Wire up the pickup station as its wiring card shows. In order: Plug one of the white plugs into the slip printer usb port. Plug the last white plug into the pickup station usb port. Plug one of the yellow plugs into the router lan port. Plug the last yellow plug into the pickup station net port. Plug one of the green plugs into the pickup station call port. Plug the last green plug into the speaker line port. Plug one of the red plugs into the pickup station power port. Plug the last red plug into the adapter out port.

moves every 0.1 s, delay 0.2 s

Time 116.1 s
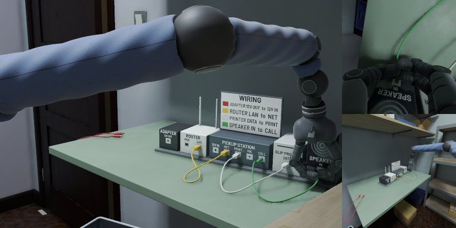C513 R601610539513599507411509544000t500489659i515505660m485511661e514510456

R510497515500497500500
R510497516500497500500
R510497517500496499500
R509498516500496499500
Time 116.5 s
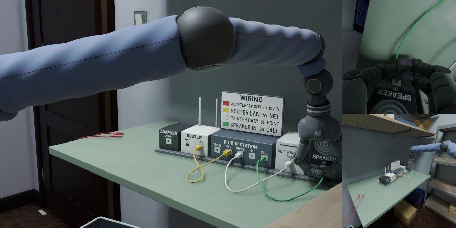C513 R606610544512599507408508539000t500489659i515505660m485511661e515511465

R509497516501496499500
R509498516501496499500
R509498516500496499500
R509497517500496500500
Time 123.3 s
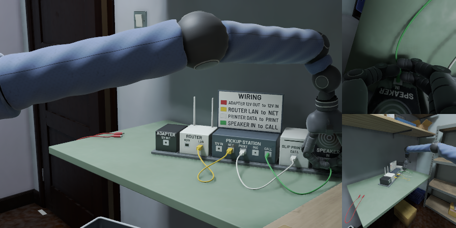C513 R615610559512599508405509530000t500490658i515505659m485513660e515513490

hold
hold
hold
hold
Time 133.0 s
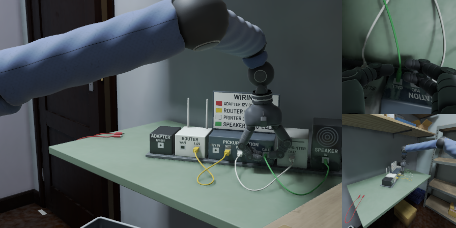C513 R572609573510599504403509523018t500479658i515520660m485519660e513502475

R497498501
Ri500495500m500495500
Rt500503500i500495500m500495500
Rt500503500i500495500m500495500
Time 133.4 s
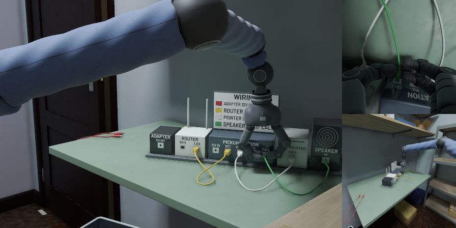C513 R572609573510599504403509523009t500483658i515515660m485515660e513502475

Rt500503500i500495500m500495500
Rt500504500i500495500m500495500
Rt500499500i500495500m500500499
R499498503i500495500
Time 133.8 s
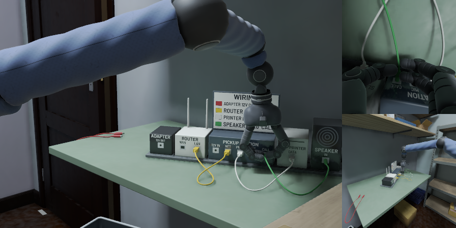C513 R572609573510599504403509523002t500486659i515510660m485511660e513502475

R500499506i500494499m500501499
R501499508t500502499i500499499m500499500
R501499508t500504498i500499498m500497499
R500498509
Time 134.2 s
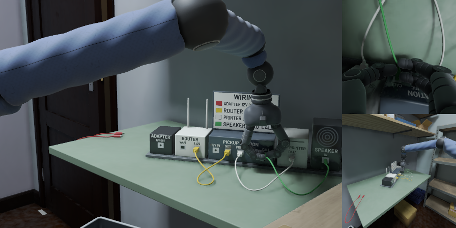C513 R572609575510599504403509523001t500485659i515506660m485511660e513502476

R499499509500501500500
R498498510t500504498i500497499m500496498
R497498510m500495498
R496498511500501499500t500505498
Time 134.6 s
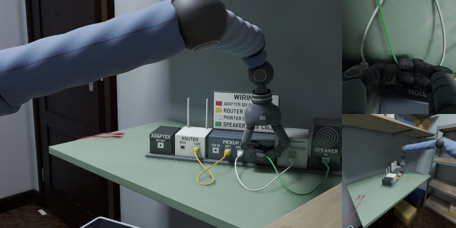C513 R573609575510599504403509524001t500486658i515507660m485511660e513502479

R495497512i500497498
R495497513500500500500
R495497512500500500500
R495498507
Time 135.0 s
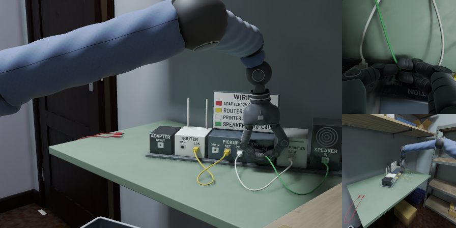C513 R572609576511599503404509526000t500485659i515506660m485510660e513502479

R495498502
R495498498
R496498496
Rm500496498
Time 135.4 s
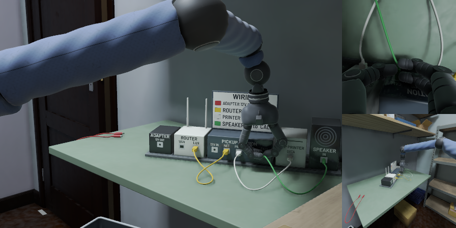C513 R571609577511599503404510526001t500485659i515506659m485510660e513502478

Ri500497499
R497498499
hold
Rt500506496
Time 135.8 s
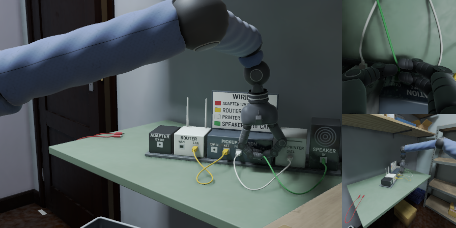C513 R571609576511599503404509526000t500486659i515507660m485510660e513502477

Ri500497498
Rt500504497i500500499m500499499
R498498500t500497498i500509500m500506499e500500503
Rt500490501i500516501m500513500
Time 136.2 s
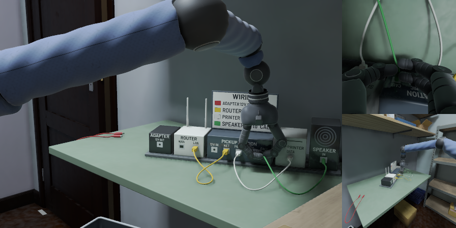C513 R570609576511599503404509526000t500486659i515506659m485510660e513502477

Rt500488502i500516501m500514501
R498495498t500491501
R497489495t500496499
R492481490501501500500
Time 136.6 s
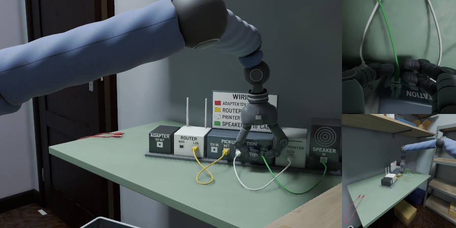C513 R570608575511599503404509526024t500475660i515522660m485523660e513501477

R485474484501502501500t500500499e495486482
R470477482501505503500e492480478
R452485485502509504500e493487472
R442492489503512505500e497499470
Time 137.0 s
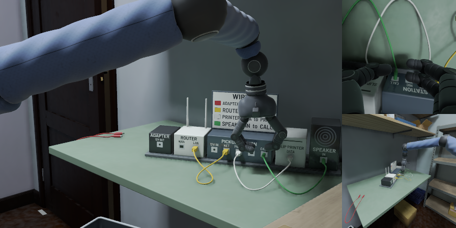C513 R563600569509599505405507530027t500474658i515524660m485524660e510494468

R439495494503513505500e499505474
R439497501503513505500e497498484
R439498508502514504500e495489495
R438497514502514503500e497492503
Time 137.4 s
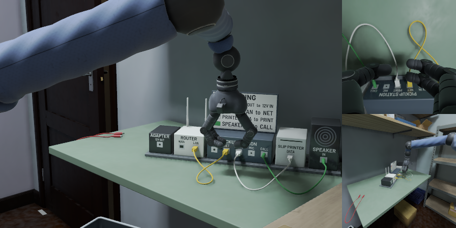C513 R537597566505600508412501548027t500474658i515524660m485524660e508492456

R439499518502514503500e500498509
R440500519502515503500e501499514
R440500519501515503500e502499518
R439499520501514503500e502499521
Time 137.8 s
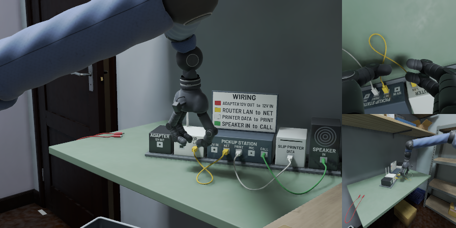C513 R514597572505599510423497564027t500474658i515524660m485524660e507489457

R439499520502514503500e501498524
R439499520502515502500e501497527
R440499520502515502500e500496532
R442501525501514503500e499496539
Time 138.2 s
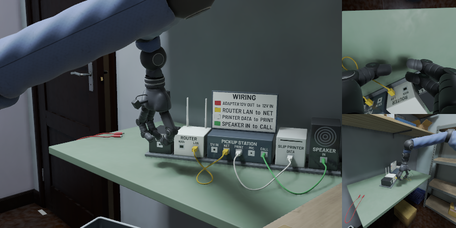C513 R485597582505599511442494581027t500474658i515524660m485524660e507485471

R446501531501514503500e497497547
R453502540500514503500e494498555
R460503547500514503500e492500560
R470505553499512503500e490504561
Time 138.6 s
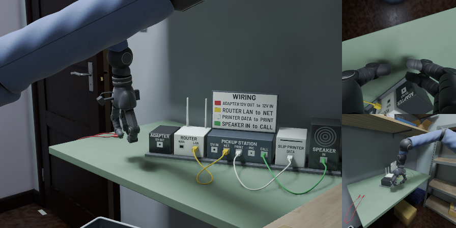C513 R462598595505599511462492592027t500474658i515524660m485524660e504482493

R479505557498511503500e487506561
R485506559498510502500e485508559
R488505559499509501500e483510557
R488505560499509501500e481511555
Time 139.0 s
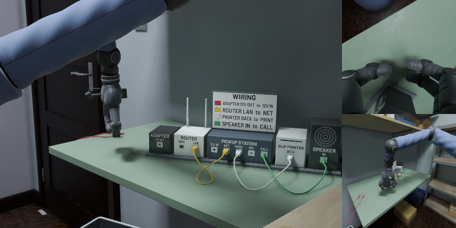C513 R452601620503600507480494598027t500474658i515524660m485524660e497483522

R488506560499509502500e478512555
R489506560498509501500e475513554
R489506560498510501500e471514554
R489505555499509500500e464503549
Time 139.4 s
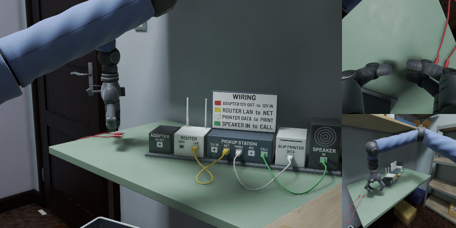C513 R447603647501600502494498600027t500474658i515524660m485524660e486488548

R491504548499507500500e464497541
R493501535500505500500e474502530
R496501523501504500500
R499500511
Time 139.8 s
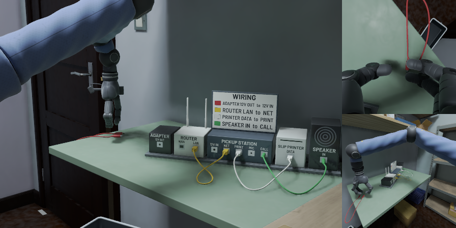C513 R443606666499600499505501600027t500474658i515524660m485524660e474488564

hold
hold
hold
R499499500
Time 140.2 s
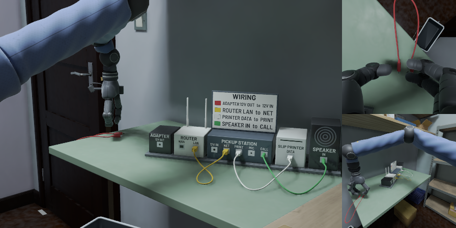C513 R443606671499600500508500600027t500474658i515524660m485524660e470489568

hold
hold
R500500500
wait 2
R499505500501499498500t500502500i500498500m500498500
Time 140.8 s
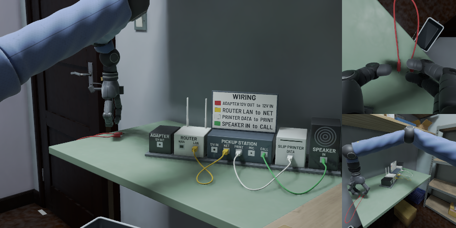C513 R443607671499600500508500600027t500474658i515524660m485524660e470490568

R498513499503497496500t500501500i500499500m500499500
R497519499504496495500t500503499i500498499m500497499
R497521499504497496500t500499500i500499500m500499500
R498518499503498498500t500502499i500498499m500498499e504509501
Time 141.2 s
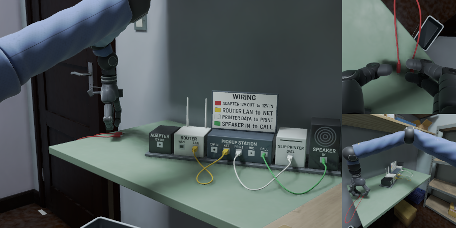C513 R443612671504600504504496600024t500476658i515523660m485523660e471491568

R499513500t500502500i500497500m500497500
R499505500t500501500i500499500m500499500
Rt500502499i500498499m500498499
Rt500500501i500500501m500500501
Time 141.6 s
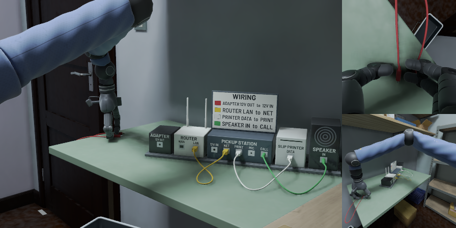C513 R443618671506600506502493600020t500477658i515520660m485520660e472494568

Rt500501500i500499500m500498500
Rt500503501i500497501m500497501
R498500500t500505500i500495500m500495500
Ri500495500m500495500
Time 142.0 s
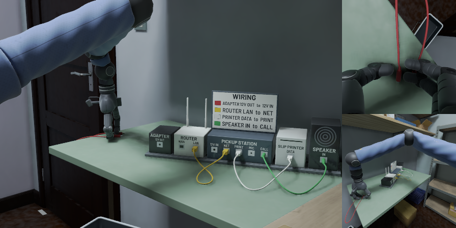C513 R443618670506600507502493600019t500478658i515520660m485519660e473494568

Rt500504500i500495500m500495500
Rt500503500i500495500m500495500
Rt500503500i500495500m500495500
Rt500504500i500495500m500495500
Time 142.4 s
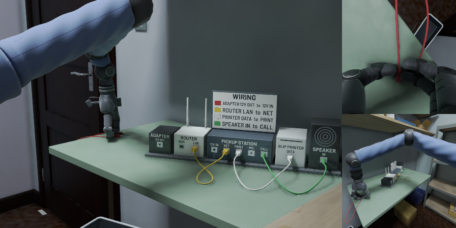C513 R443618670506600507502493600007t500484658i515513660m485513660e472494568

Rt500504500i500495500m500495500
Rt500500499i500500499m500500499
Rt500501498i500500499m500498498
R499498500t500502497i500499498
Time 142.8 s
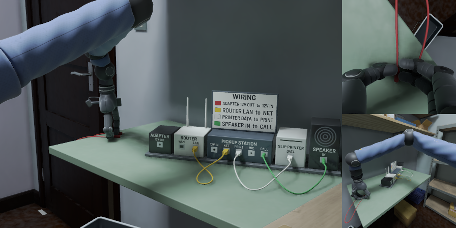C513 R442618670506600507502493600001t500486659i515508660m485510661e472494568

R499493500t500503498
R499487498500499500500t500504498i500497499m500497499
R500478492499494500500i500498500m500496499
R502471484499489499500
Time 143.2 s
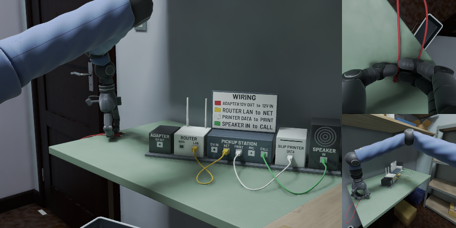C513 R442616670506600507501493600000t500486658i515508658m485510660e473493568

R504473469499486499500t500504498i500499500m500495498e510475473
R505479454498485500500e517476464
R507485445497486500500i500498499e522481458
R508491442497487500500e523486456
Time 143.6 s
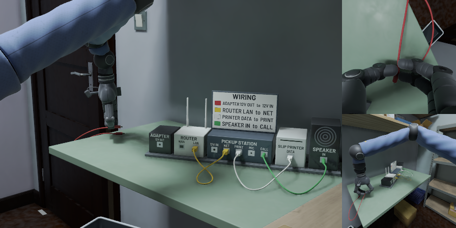C513 R444605657506600506481495598000t500487658i515507659m485509660e477481555

R508492441498487500500e522487454
R507492441498487500500e520488453
R507492440497487500500e518488452
R507493440497487500500e516490452
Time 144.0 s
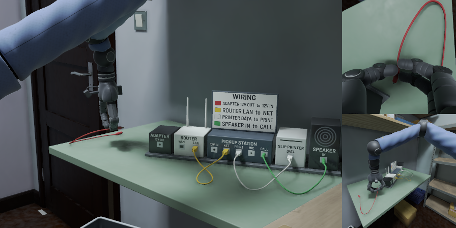C513 R448601631505600506462497592000t500487658i515506658m485509660e487474534

R510492442497487499500e515491450
R515493443497486499500e514493448
R525494448497486499500e514496446
R535495454497486499500e513499446
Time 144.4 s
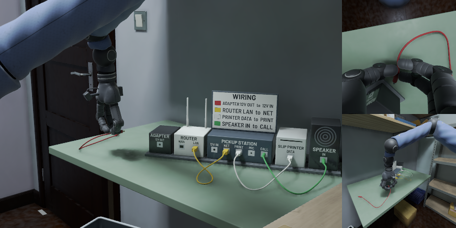C513 R453598605505600504443499582000t500487658i515506658m485509660e493470511

R544497462497486499500e512503450
R550498470498486499500e510505455
R553499475498487499500e508506460
R554500477498487498500e506507465
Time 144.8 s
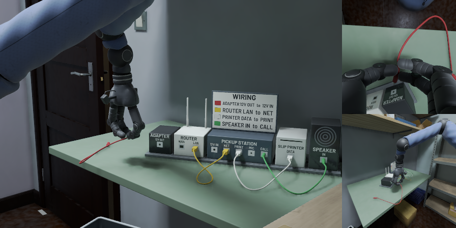C513 R473597587505600503427502568000t500487658i515506658m485509660e498470488

R555501480498487497500e506508470
R556502483499487497500e505508475
R557504487499487498500e505509481
R558506490499487498500e506511487
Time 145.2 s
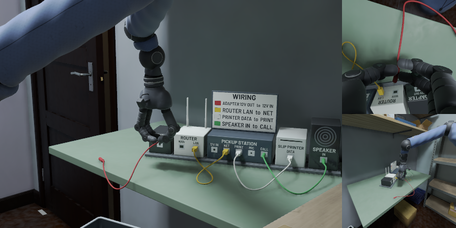C513 R494598579506600503416504554000t500487658i515506658m485509660e500473477

R558508494499487497500e512522491
R554510498499487496500e514527496
R541516508499486497500e511521509
R526518518500487497500e507513520
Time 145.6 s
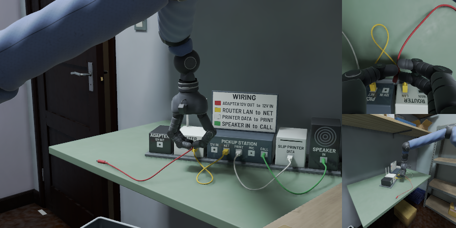C513 R520601574507600503407506535000t500487658i515506658m485509660e503478469

R513514519500490497500e505509519
R504509514500493498500e506513512
R500503507e505511504
Re503507501
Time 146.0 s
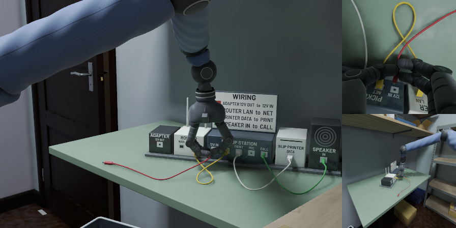C513 R531609581509600504402508517000t500487658i515506658m485509660e507486476

hold
hold
R499499501500500499500
R499499501
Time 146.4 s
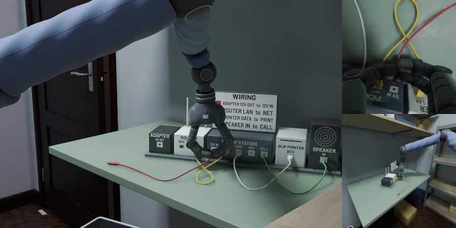C513 R531609581509600504402508517000t500487658i515506658m485509660e507487476

hold
hold
hold
hold
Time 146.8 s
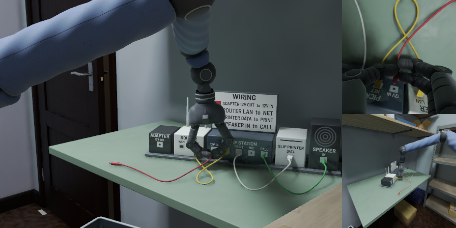C513 R531610582510599504402509517000t500487658i515506658m485509660e507487477

hold
hold
hold
hold
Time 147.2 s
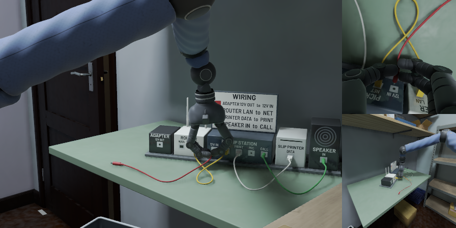C513 R531610582510599504402509517000t500487658i515506658m485509660e507487477

hold
R499498503500499499500
R500498506500498498500
R500498507500497498500
R500498506500497498500
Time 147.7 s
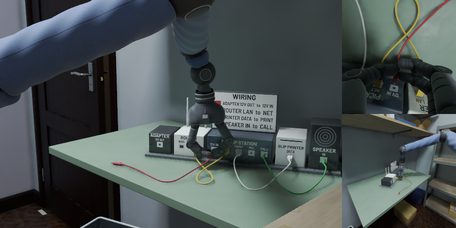C513 R532609583511599504402510515000t500487658i515506658m485509660e507486478

R499498504
R499498501500500499500
R499498500
hold
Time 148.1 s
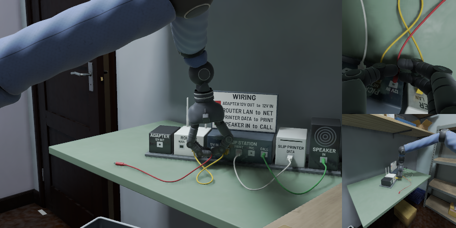C513 R532609585513599504402512513000t500487658i515506658m485509660e507486479

hold
hold
hold
R498498500
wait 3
R499499502
R500500503499500499500
R500500503
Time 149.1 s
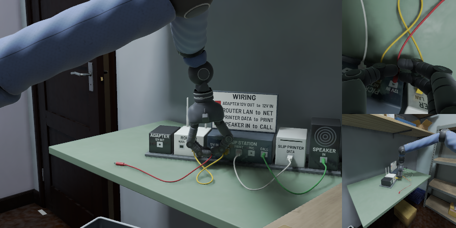C513 R532609585513599504402512513000t500487658i515506658m485509660e507486480

R500499504500500499500
R500498505
R500498506
R500498508
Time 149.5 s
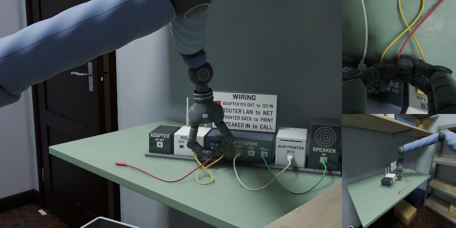C513 R532610586514599504402513513000t500487658i515506658m485509660e507486481

R501498509
R501498510
R500498508500501500500
R500498507
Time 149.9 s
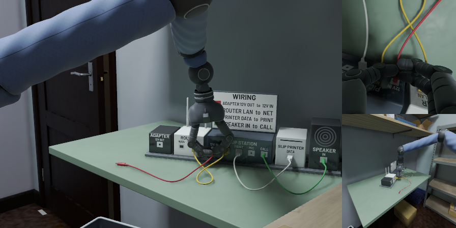C513 R533610587514599504402514513000t500487658i515506658m485509660e507486484

hold
hold
hold
hold
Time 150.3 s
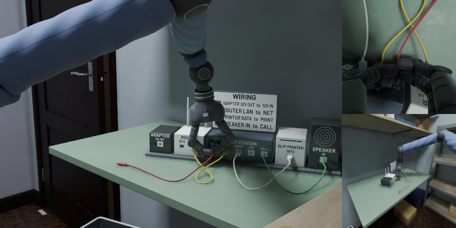C513 R533609588514599503402513514000t500487658i515506658m485510660e507486485

hold
hold
hold
hold
R499499500t500503498i500501500m500497498
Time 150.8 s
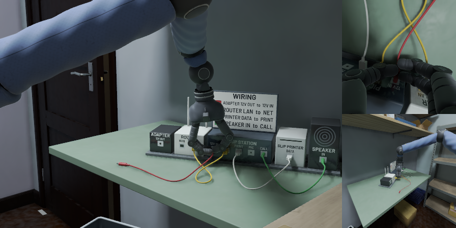C513 R533609589514599504402513514000t500487658i515506658m485510660e507486485

R498499499t500496500i500508501m500504499
Rt500490501i500515502m500512500
R498498498t500487503i500516502m500514501
R497493496t500489502i500512501m500515502
R495488493t500492501m500513502
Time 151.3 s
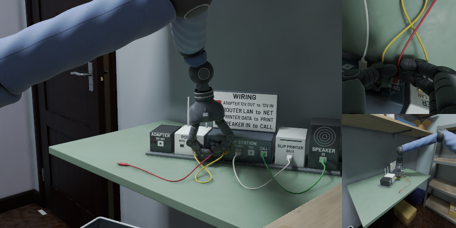C513 R533609589514599504402513514014t500480658i515518660m485515659e507486484

R491479487500497500500t500497499e496490483
R484475480500493500500t500500499m500501500e494486475
R469482476499484501500m500497500e495490470
R456493478498473503500t500502500e497495473
